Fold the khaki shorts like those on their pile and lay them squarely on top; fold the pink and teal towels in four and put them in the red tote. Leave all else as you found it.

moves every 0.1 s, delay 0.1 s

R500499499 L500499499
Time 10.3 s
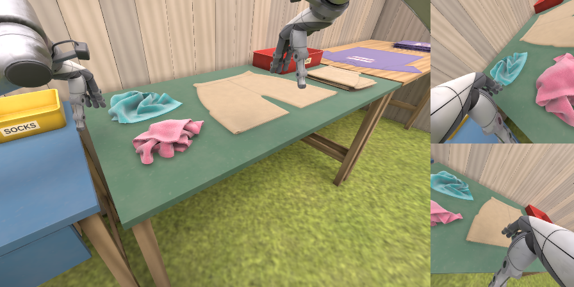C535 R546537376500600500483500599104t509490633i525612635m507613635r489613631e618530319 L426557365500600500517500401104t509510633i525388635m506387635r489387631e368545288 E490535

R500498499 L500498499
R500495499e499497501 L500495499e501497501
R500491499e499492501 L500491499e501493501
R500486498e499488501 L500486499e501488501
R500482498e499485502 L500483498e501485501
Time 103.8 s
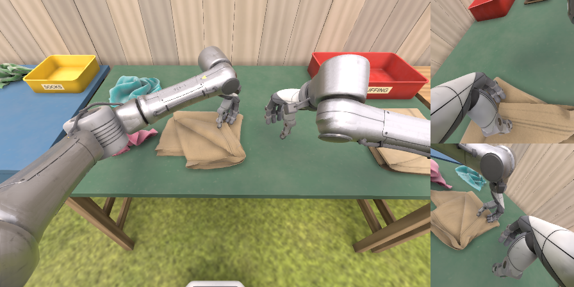C549 R547600354499600500472500596048t513519634i525583636m506583635r489583631e634570297 L512626387482594470441466426048t513482634i525417635m507417635r488417632e436581330 E500549

L493499492
L491499489
L490499487
L489499487
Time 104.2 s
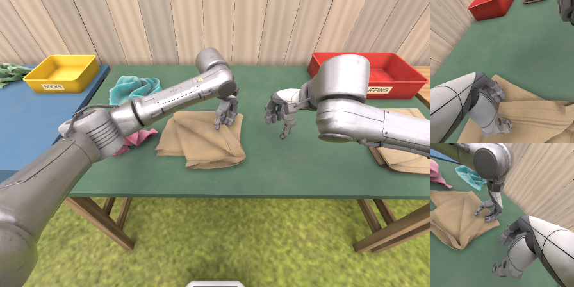C549 R547600354499600500472500596048t513519634i525583636m506583635r489583631e634570297 L510626384482594471441466426048t513482634i525417635m507417635r488417632e431583329 E500549

L489499486
L488499486e485501497
L488499485
L488498486
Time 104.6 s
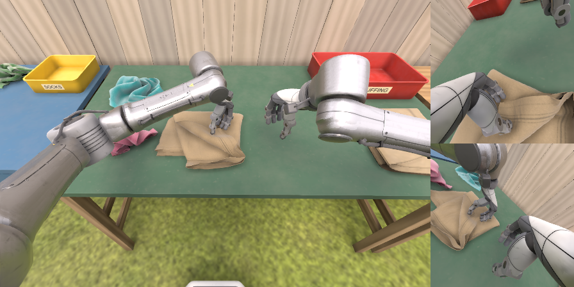C549 R547600354499600500472500596048t513519634i525583636m506583635r489583631e635570297 L505626377482594471442466426048t513482634i525417635m507417635r488417632e424585328 E500549

L489499486
L489499486
L489499485499501500500
L488499486
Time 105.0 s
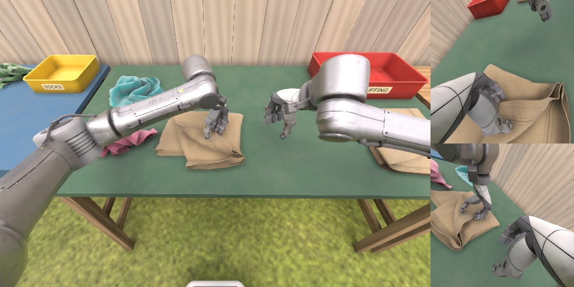C549 R547600354499600500472500596048t513519634i525583636m506583635r489583631e635570297 L500625372482594471441466427048t513482634i525417635m507417635r488417632e418586325 E500549

L489499487
L491499489
L493499491
L495499494
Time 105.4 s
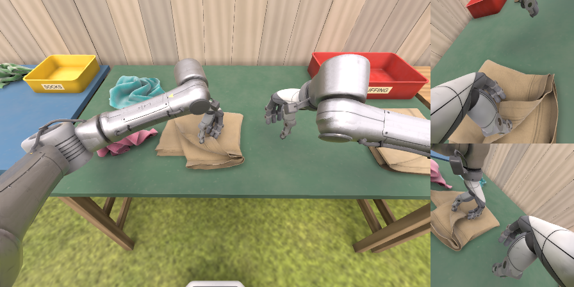C549 R547600354499600500472500596048t513519634i525583636m506583635r489583631e635570297 L497625368482594470441466427048t513482634i525417635m507417635r488417632e413588323 E500549

L497499497
L499499498
hold
hold
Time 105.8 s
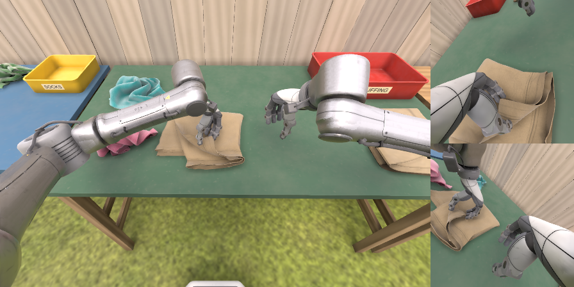C549 R547600354500600500472500596048t513519634i525583636m506583635r489583631e635570297 L496625367482594470441466427048t513482634i525417635m507417635r488417632e413588323 E500549

hold
hold
hold
hold
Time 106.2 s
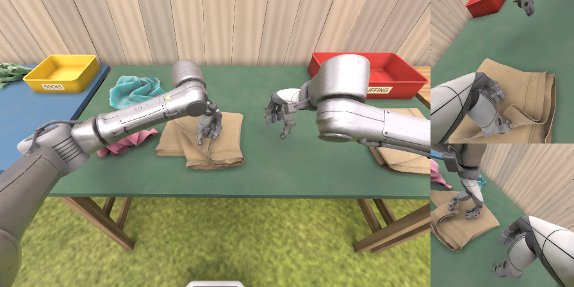C549 R547600354500600500472500596048t513519634i525583636m506583635r489583631e635570297 L496625367482594470441465427048t513482634i525417635m507417635r488417632e413588323 E500549

hold
hold
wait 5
L497499497
L495499495500501501500
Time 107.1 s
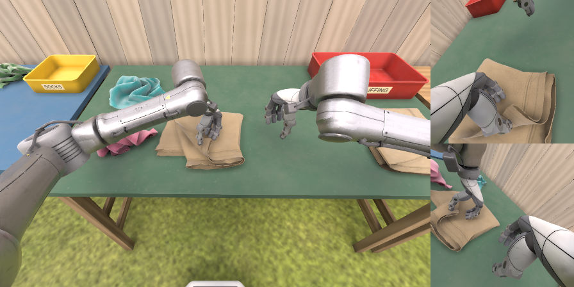C549 R547600354499600500472500596048t513519634i525583636m506583635r489583631e635570297 L496625367482594470441465427048t513482634i525417635m507417635r488417632e413588323 E500549

L492499492499502501500
L490499489499502501500
L487499487498502501500
L486499486498503501500
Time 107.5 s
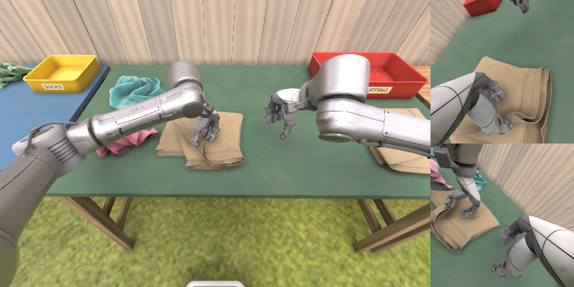C549 R547600354499600500472500596048t513519634i525583636m506583635r489583631e635570297 L492625362480593469439463429048t513482634i525417635m507417635r488417632e409588321 E500549

L485499485498503502500
L485499484498503502500
L485499485498503502500
L486499485
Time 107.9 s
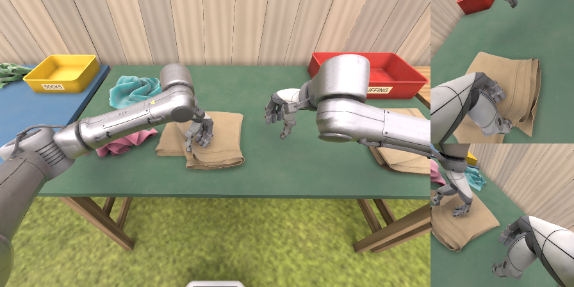C549 R547600354499600500472500596048t513519634i525583636m506583635r489583631e635570297 L486625357477592468437461433048t513482634i525417635m507417635r488417632e403588319 E500549

L485499485499501501500
L485500485
L484500485
L485500485
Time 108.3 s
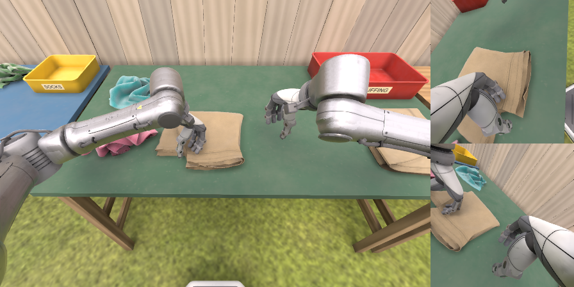C549 R547600354499600500472500596048t513519634i525583636m506583635r489583631e635570297 L479625350475591468437459434048t513482634i525417635m507417635r488417632e397588315 E500549

L485500485
L485500486
L486497488
L488492489
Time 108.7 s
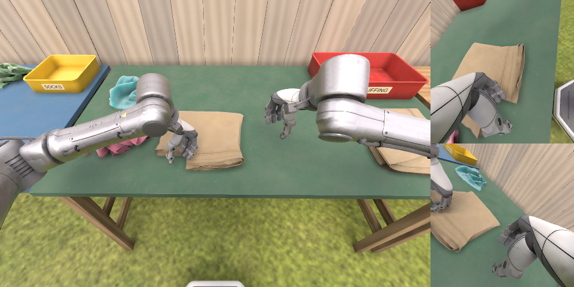C549 R547600354499600500472500596048t513519634i525583636m506583635r489583631e635570297 L473625345475591468437459434048t513482634i525417635m507417635r488417632e390588311 E500549

L491486492
L492483494
L494483495
L495485496
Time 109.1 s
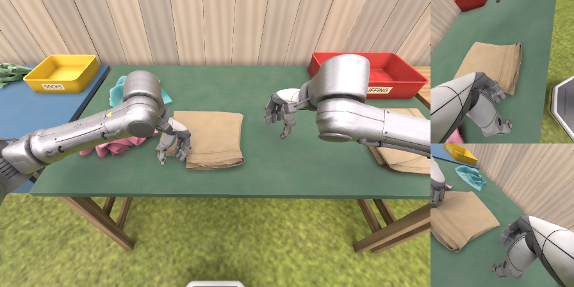C549 R547600354500600500472500596048t513519634i525583636m506583635r489583631e635570297 L470619342475591468437459434048t513482634i525417635m507417635r488417632e387585310 E500549

L496488496
L497492497
L498495498
hold
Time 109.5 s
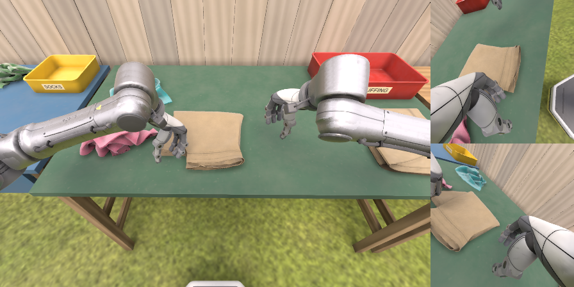C549 R547600354500600500472500596048t513519634i525583636m506583635r489583631e635570297 L469616342475591467437459434048t513482634i525417635m507417635r488417632e385582310 E500549

hold
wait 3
L501499500
hold
hold
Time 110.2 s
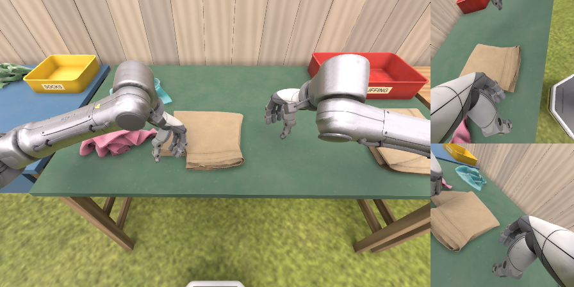C549 R547600354500600500472500596048t513519634i525583636m506583635r489583631e635570297 L469615342475591467437459434048t513482634i525417635m507417635r488417632e386582310 E500549

hold
R498499503500501500500t500497500i500503500m501503500r500503500 L500498503501498499500t499504500i500496500m500496500r500496500
R495499507500502500500t499494500i500507500m501506500r500507500 L499495509502496498500t499507500i500493500m500493500r500492500
R492500513499503500500t499492500i500508500m500508500r500508500 L499493517503493498500t499507500i500492500m500493500
R490501517499503501500 L499491523504491498500i500495500
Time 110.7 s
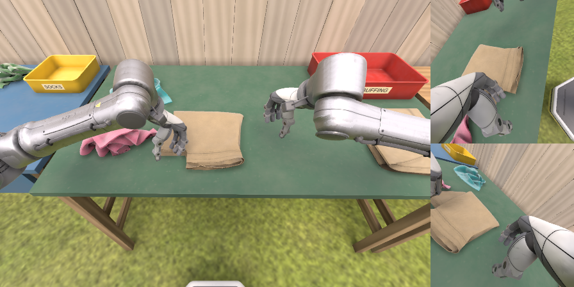C549 R545600358499600499474501597059t512514634i525589636m507588635r489589631e632571300 L469614346479592468440462430060t512487634i525411635m507411635r488410632e386582311 E500549

R488502521499503501500m500503500 L500491528505489497500
R486503523499504501500 L500491531505488496500
R485503525499505501500 L499493533506487496500
R484504525499505501500 L498495534506487496500
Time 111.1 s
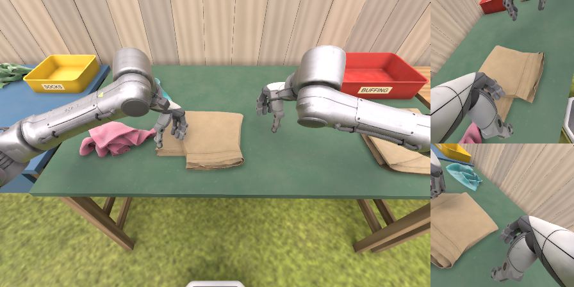C549 R540602368498600496480503598064t512510634i525591636m507591635r489591631e624573307 L469611359489595471452470418063t512489634i525409635m507409635r488409632e388581312 E500549

R484505525499505501500 L499496533506487496500
R485506525499505501500 L499497533506486497500
R484507525499505501500 L500498534506486497500
R483508526499505501500 L500500536506487497500
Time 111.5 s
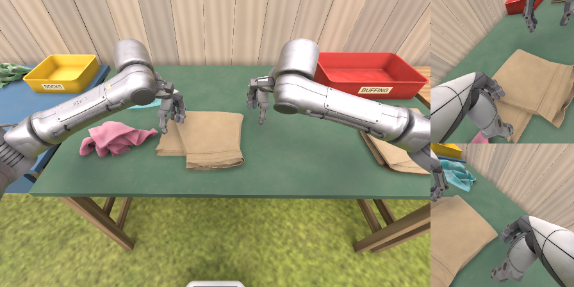C549 R534604377496600494486505599064t512510634i525591636m507591635r489591631e614575315 L470610372497597476466477409063t512489634i525409635m507409635r488409632e392582314 E500549

R480509528499506501500 L500503539505487498500
R479511530499506501500 L499505541505487499500
R480515529499506501500e469503515 L500508539505487499500
R482517527499507502500 L500510536505487499500
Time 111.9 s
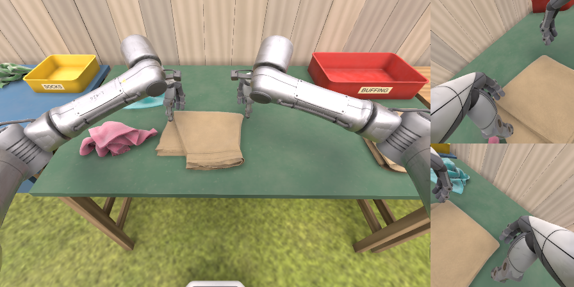C549 R526609390495599491494508599064t512510634i525591636m507591635r489591631e602577321 L470612389504598483483484403064t512489634i525409635m507409635r488409632e399583318 E500549

R487520520499506502500 L500513527504489499500
R493523513499505501500 L500517517504491499500
R498525508 L500523509
R500525505 L501526504502498500500
